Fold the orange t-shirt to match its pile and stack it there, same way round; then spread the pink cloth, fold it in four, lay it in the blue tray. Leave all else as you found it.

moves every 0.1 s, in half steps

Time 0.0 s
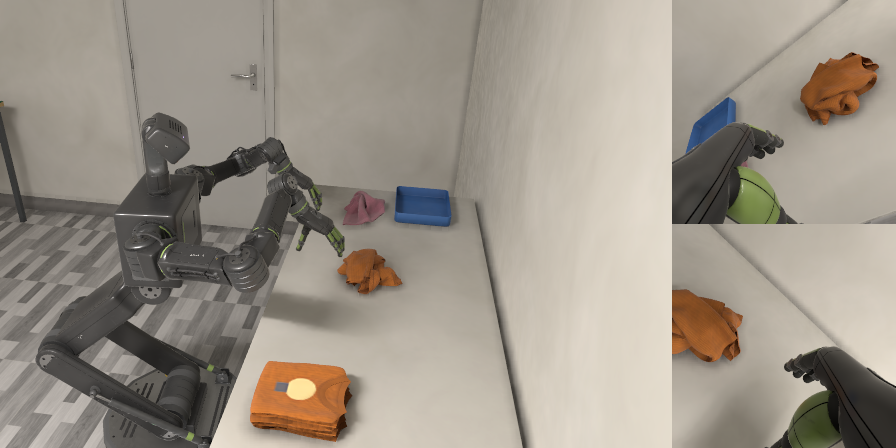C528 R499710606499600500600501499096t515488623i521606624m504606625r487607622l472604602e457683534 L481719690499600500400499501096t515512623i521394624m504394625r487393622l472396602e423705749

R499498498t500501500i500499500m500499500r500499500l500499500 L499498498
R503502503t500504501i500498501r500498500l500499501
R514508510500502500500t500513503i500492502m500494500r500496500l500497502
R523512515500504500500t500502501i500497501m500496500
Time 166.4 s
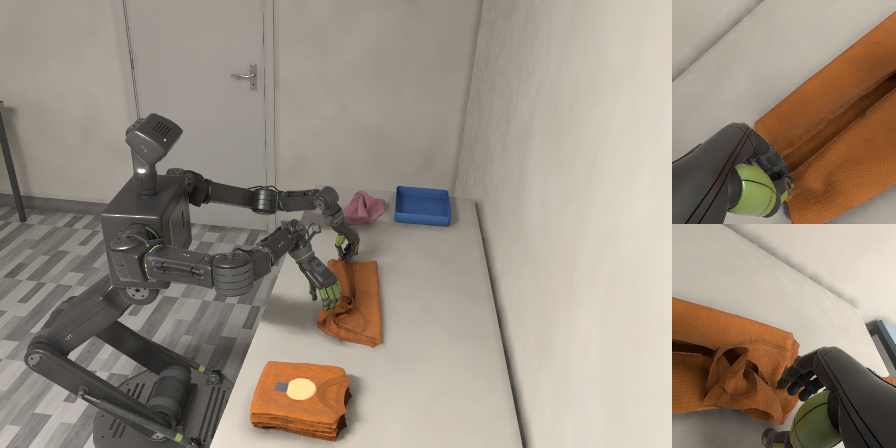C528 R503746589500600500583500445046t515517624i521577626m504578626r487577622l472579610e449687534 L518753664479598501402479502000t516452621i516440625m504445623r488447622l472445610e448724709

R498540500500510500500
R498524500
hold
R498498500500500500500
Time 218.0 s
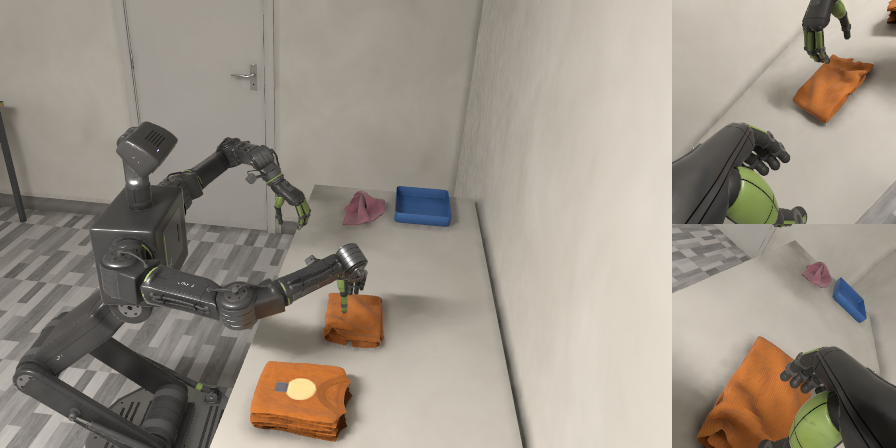C528 R519734577500600500509500600070t515504624i521590625m504590625r487590622l472592608e455697516 L475713650500600500407500536052t514486625i521419626m504420626r487420622l472417609e418685723

R514520560500498500500t500494500i500506500m500506500r500506500l500506498 L511498538500494500500
R514522562l500503499 L513498540500494500500t500503500i500498500m500497500r500497500l500498500
R511524556t500494500i500505500m500505500r500505500l500504498 L513498540500492500500
R507528546t500495500i500504500m500504500r500504500 L513498538502492500500t500503500i500497500m500497500r500497500l500497500
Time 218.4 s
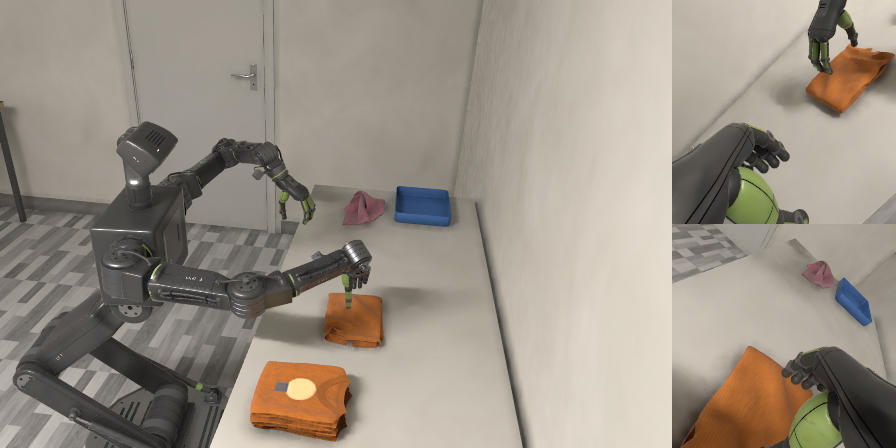C528 R522738589500600500508500600081t515499624i521595625m504595625r487596622l472596607e458698529 L478713658500600499405500531057t515489625i521417626m504417626r487417622l472414609e413687726

R505530526500498500500t500495500i500504500m500504500r500504500l500504498 L511496536502494500500
R502532512 L511496534500494500500t500504500i500496500m500496500r500496500l501499500
R500534504t500499500 L511498532500494498500
R498538500 L509498528500494498500t500504500i500496500m500496500r500496500l500496499
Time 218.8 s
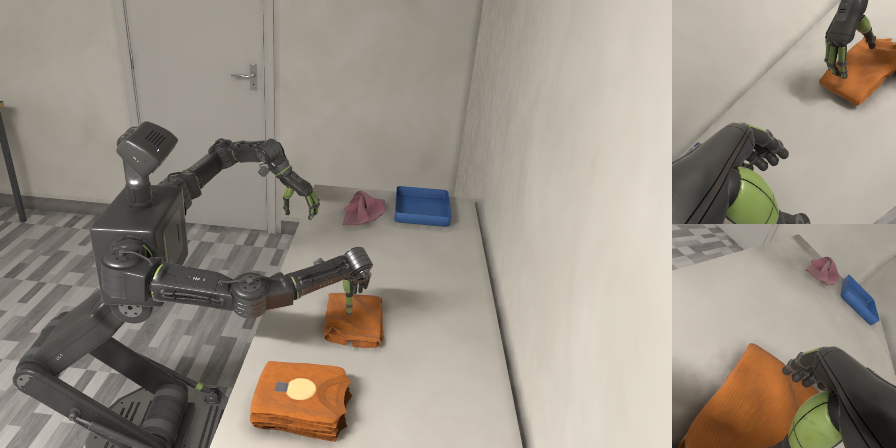C528 R523747593499600500508500600090t515494624i521599625m504599625r487599622l473598605e459702534 L481713666500600500403500526065t515493625i521413626m504413626r487412622l473412609e410688727

R496540498 L507498526500494500500t500503500
R498536498 L507498522500494500500
R498520498 L504498512
R498504498
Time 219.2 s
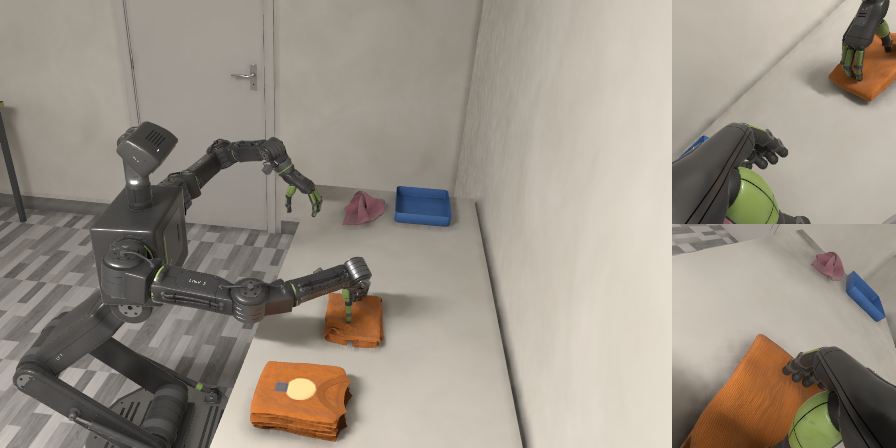C528 R522754593500600500507500600090t515494624i521599625m504599625r487599622l473598605e458706534 L483713671500600499403500523070t515495625i521411626m504411626r488410622l472409608e408689728

hold
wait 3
R498498496
L498496496
hold
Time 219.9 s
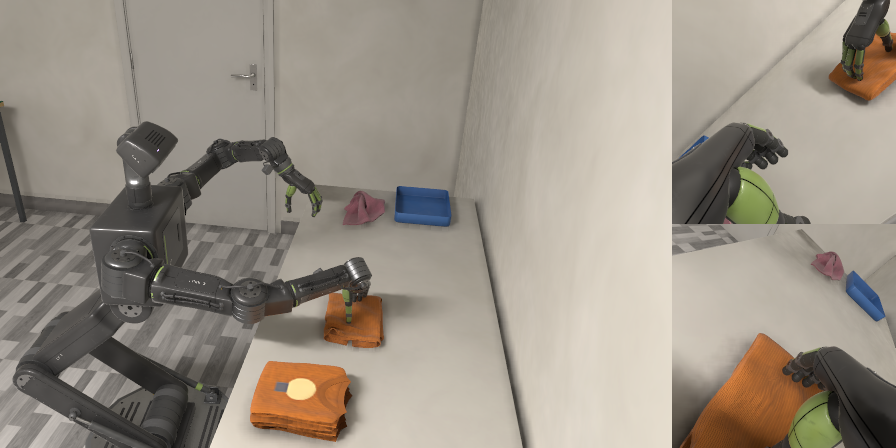C528 R523754593500600500508500600090t515494624i521599625m504599625r487599622l473598605e458706534 L483713670500600499403500523070t515495625i521411626m504411626r488410622l472409608e408689728

hold
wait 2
R498500498
R498502498
hold
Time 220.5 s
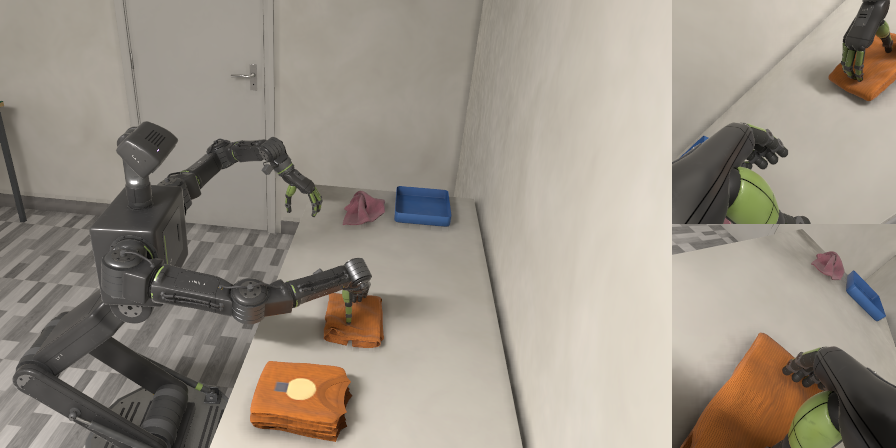C528 R523754593500600500507500600090t515494624i521599625m504599625r487599622l473598605e458706534 L483713670500600499403500523070t515495625i521411626m504411626r488410622l472409608e408689728

R498500498
R498500498
R498500498
R498500498
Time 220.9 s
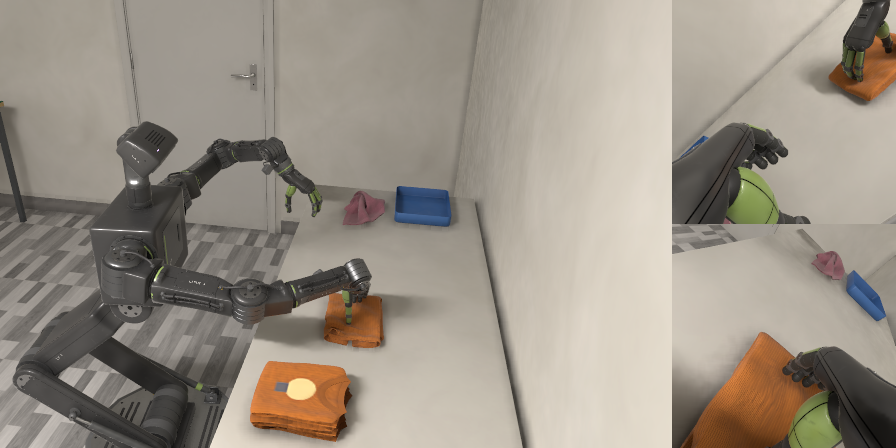C528 R523755593500600500507500600090t515494624i521599625m504599625r487599622l473598605e458707534 L483713670500600499403500523070t515495625i521411626m504411626r488410622l472409608e408689728

R498500498m501500500
R498500498
R498500498
R498500498
R498500498
R498500498
R498500498
